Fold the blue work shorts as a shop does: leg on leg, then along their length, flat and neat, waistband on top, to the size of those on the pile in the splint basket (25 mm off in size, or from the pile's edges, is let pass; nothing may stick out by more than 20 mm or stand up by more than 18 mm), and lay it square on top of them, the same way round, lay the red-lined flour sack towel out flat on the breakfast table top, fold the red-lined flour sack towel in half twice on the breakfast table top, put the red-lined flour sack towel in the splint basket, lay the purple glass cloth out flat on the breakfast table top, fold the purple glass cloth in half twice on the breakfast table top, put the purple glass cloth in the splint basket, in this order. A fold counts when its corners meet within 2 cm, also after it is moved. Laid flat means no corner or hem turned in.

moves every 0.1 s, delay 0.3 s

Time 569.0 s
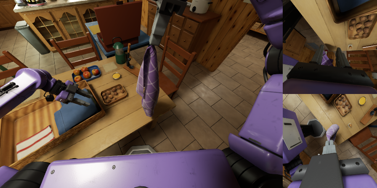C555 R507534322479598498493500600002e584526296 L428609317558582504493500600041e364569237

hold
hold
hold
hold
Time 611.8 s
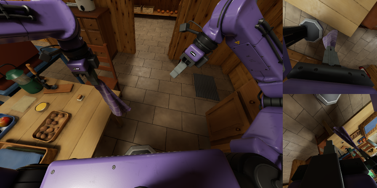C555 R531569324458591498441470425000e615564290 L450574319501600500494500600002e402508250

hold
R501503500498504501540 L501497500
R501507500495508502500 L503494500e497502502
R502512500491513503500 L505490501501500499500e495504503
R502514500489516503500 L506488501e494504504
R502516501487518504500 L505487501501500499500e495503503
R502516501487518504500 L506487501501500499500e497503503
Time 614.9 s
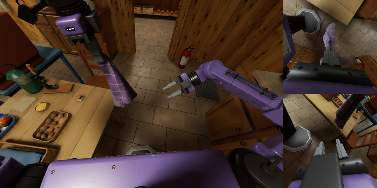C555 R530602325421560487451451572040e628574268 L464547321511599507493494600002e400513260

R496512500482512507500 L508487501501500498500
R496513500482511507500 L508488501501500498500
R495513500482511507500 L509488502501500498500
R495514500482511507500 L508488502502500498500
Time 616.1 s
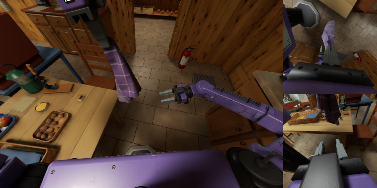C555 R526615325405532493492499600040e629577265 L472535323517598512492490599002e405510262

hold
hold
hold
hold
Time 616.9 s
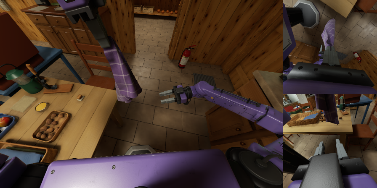C555 R526615325405531494493500600040e629577265 L472535323517598511492490599002e405510262

hold
hold
R500500500
hold
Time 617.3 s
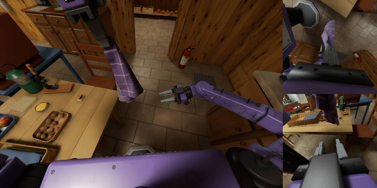C555 R526615325405531494493500600040e629577265 L472535323517598511492490599002e405510262

hold
hold
hold
hold
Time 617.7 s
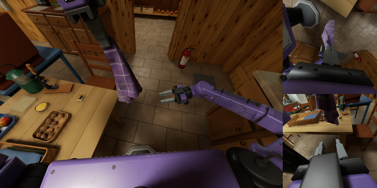C555 R526615325405531494493500600040e629577265 L472535323517598511492490599002e405510262

hold
hold
hold
hold
hold
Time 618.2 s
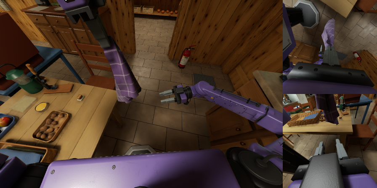C555 R526615325405531494493500600040e629577265 L472535323517598511492490599002e405510262

hold
hold
hold
hold
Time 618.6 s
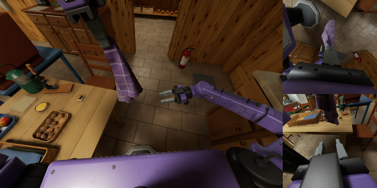C555 R526615325405531494493500600040e629577265 L472535323517598511492490599002e405510262

hold
hold
hold
hold
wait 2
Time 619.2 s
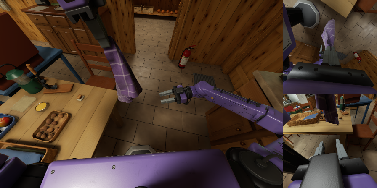C555 R526615325405531494493500600040e629577265 L472535323517598511492490599002e405510262

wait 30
R499499501500499500500
R496496503500497500500
R492492506500494500500
R487488509500491500500
R483484513500489500500
R481482514500487500500
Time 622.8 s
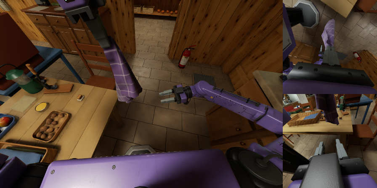C555 R525615326405531493492500600040e628578266 L472535323517598511492490599002e405510262

R480482515500487500500
R481482514500487500500e477509536
R481482514500487500500
R482482514500487500500
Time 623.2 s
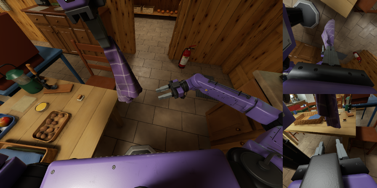C555 R520610329407531481480500598040e624580276 L472535323517598512492490599002e405510262

R482482514500487500500
R481482514500487500500
R482483514500487500500
R485486512500489500500
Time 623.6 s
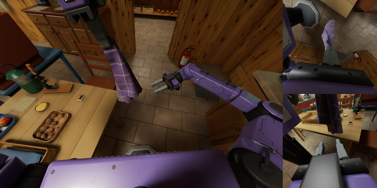C555 R514604334411531466464500593040e616583288 L472535323517598511492490599002e405510262

R489490508500493500500
R494494504500496500500
hold
hold
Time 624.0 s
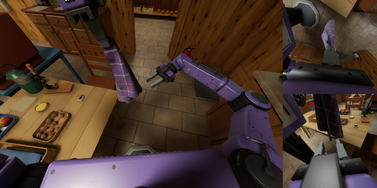C555 R508598339418531452450500586040e605582299 L472535323517598511492490599002e405510262

hold
hold
hold
hold
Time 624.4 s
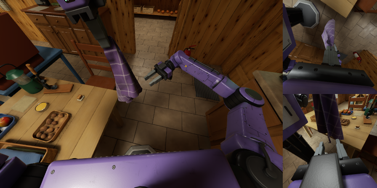C555 R506596340420531449447500585040e601581302 L472535323517598511492490599002e405510262

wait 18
R497501498
R493503496
R489505493
R486505491
R485506490
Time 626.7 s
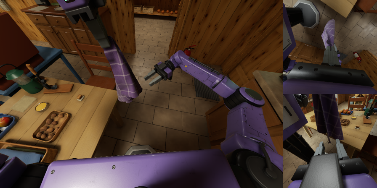C555 R506596340419531449447500585040e602581302 L472535323517598511492490599002e405510262

R484506489
R485506490
R485506490
R485506490
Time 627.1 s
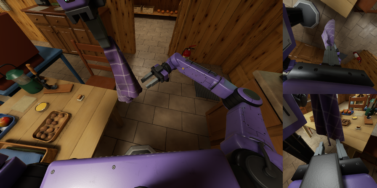C555 R501598337420531449447500585040e601582302 L472535323517598511492490599002e405510262

R484506490
R487504491
R491503494e498506500
hold
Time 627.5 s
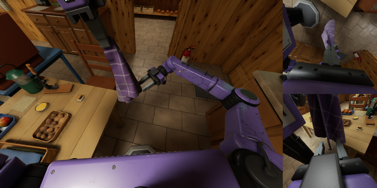C555 R496601333420531449447500585040e600583302 L472535323517598511492490599002e405510262

R498501499
hold
hold
hold
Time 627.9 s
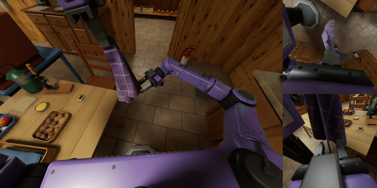C555 R493601331419531449447500585040e599585303 L472535323517598511492490599002e406510262

R500500499500500500492
hold
R501500500500500500492
hold
R500500500500500500492
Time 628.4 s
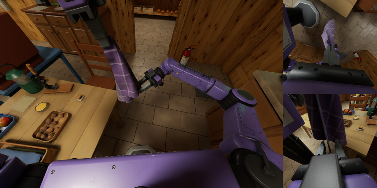C555 R492601331419531449447500585033e599585303 L472535323517598511492490599002e406510262

hold
R500500500500500500493
R500500500
hold
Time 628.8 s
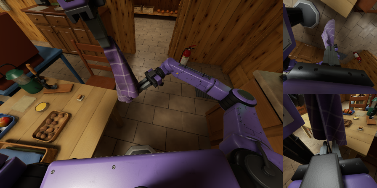C555 R492602331419531449447500585017e599585303 L472535323517598511492490599002e406510262

R500499500500500500497
hold
R500499500500500500503
R500500500
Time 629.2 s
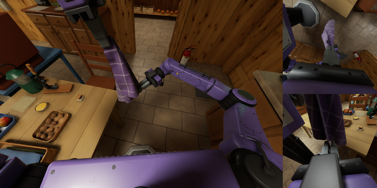C555 R492602331419531449447500585006e599585303 L472535323517598511492490599002e406510262

R500502500
R501504500
R501507500
R502507501
R502508501
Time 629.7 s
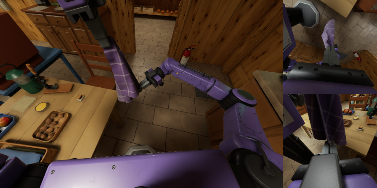C555 R492602331419531449447500585007e599585303 L472535323517598511492490599002e406510262

R502508501
R502508501
R502507501
hold
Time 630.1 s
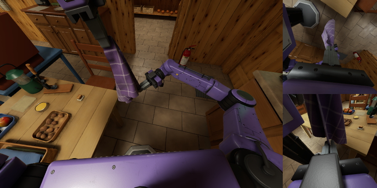C555 R493604332419531449447500585007e599586303 L472535323517598511492490599002e406510262

hold
hold
R500501500500500500497
R500503500
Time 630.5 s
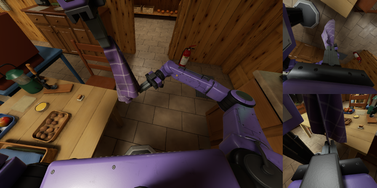C555 R494606332419531449447500585007e599586302 L472535323517598511492490599002e406510262

R500503500500500500497
hold
hold
hold
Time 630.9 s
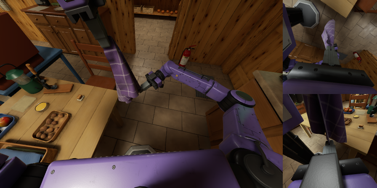C555 R494607332419531449447500585002e599587302 L472535323517598511492490599002e406510262

hold
hold
hold
hold
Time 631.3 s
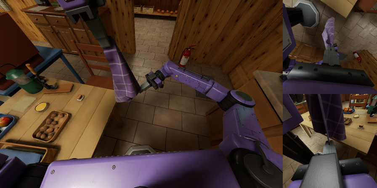C555 R494607332419531449447500585002e599587302 L472535323517598511492490599002e406510262

hold
hold
hold
hold
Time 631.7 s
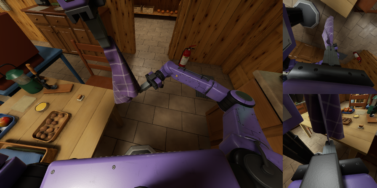C555 R494607332419531449447500585002e599587302 L472535323517598511492490599002e406510262

hold
hold
hold
hold
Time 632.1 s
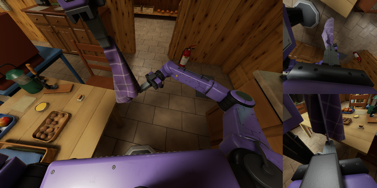C555 R494607332419531449447500585002e599587302 L472535323517598511492490599002e406510262

hold
hold
hold
hold
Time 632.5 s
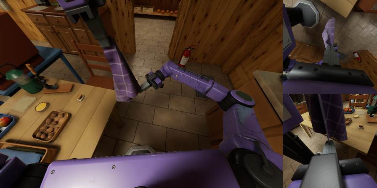C555 R494607332419531449447500585002e599587302 L472535323517598511492490599002e406510262

hold
hold
hold
hold
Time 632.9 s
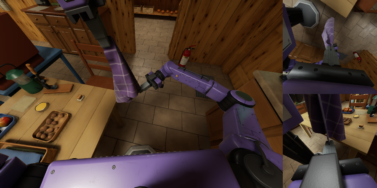C555 R494607332419531449447500585002e599587302 L472535323517598511492490599002e406510262

hold
hold
hold
hold
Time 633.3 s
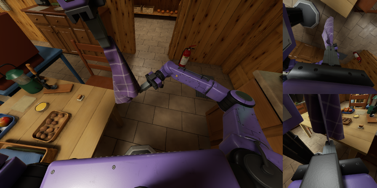C555 R494607332419531449447500585002e599587302 L472535323517598511492490599002e406510262

hold
hold
hold
hold
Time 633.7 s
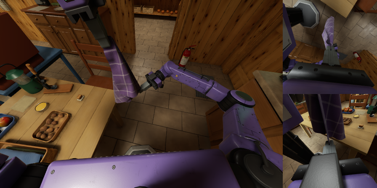C555 R494607332419531449447500585002e599587302 L472535323517598511492490599002e406510262

hold
hold
hold
hold
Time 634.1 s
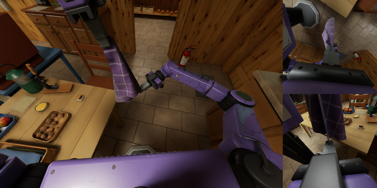C555 R494607332419531449447500585002e599587302 L472535323517598511492490599002e406510262

hold
R506499499502502497500 L497502500
R513498498504504493500 L493505500500500501500
R522495497506506489500 L489509500
R527492496507507486500 L486511499499500502500
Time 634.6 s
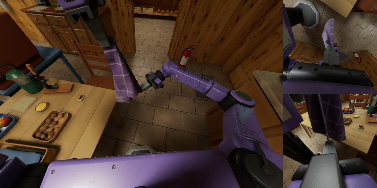C555 R494607332419531449447500585002e599587302 L472535323517598511492490599002e406510262

R529490496508508484500 L485512499499500502500
R529488496508508483500 L484512499498500502500
R528487496508508483500 L485512499499500502500
R527484497507508483500e518478483 L485512499499500502500
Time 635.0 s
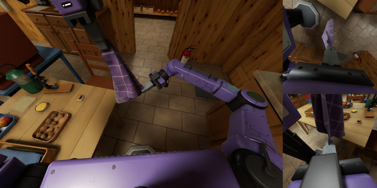C555 R500606331420542457452500588002e606581299 L469538323516598511492490599002e403511261

R527482496506508483500e514480485 L486511499499500503500
R526479496506508482500 L487511498
R525477496506508482500 L487511498498500502500
R522477496506508482500 L487512498498500502500
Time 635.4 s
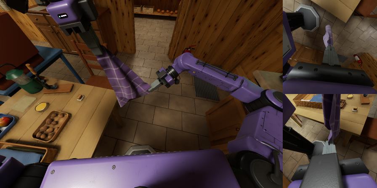C555 R509602330426559468460500592002e614572292 L464542322514599509492492599002e400513260

R519477496505508482500 L485513498498500503500e490507501
R516477496504508482500 L485515497499500503500
R515477496504508482500 L485517497498500503500
R513477496504507482500 L485520497498500503500
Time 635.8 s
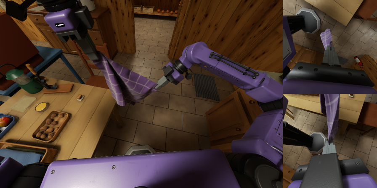C555 R519594329440578482471500596002e617565288 L459546322512599507492494599002e397515260

R512477495504507481500 L485522497498500503500
R510477496503506481500e486475508 L486523497498501503500
R509477496502506481500 L487524497498501504500
R508476497502506481500 L488525498497500504500
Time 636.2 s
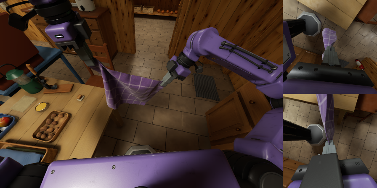C555 R524586327457590491481500598002e616557287 L454552321508600505492495600002e393518259

R508476498502505480500 L490527499498500504500
R507477498502504481500 L492527499498500503500
R506481499501503484500 L493523498498500503500
R504486499501503488500 L495517499
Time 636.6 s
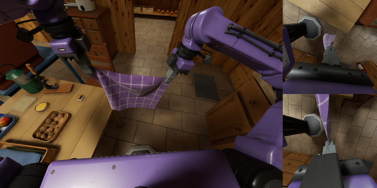C555 R528578326478597497488500599002e611547290 L449560320504600503493498600002e390520259

hold
L500504500
hold
hold
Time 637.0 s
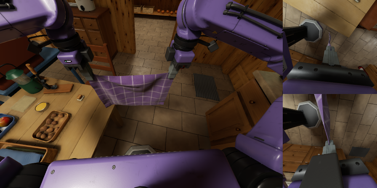C555 R530571326498600500492500600002e605537290 L447569320500600500493500600002e388522260

hold
hold
hold
B498500494
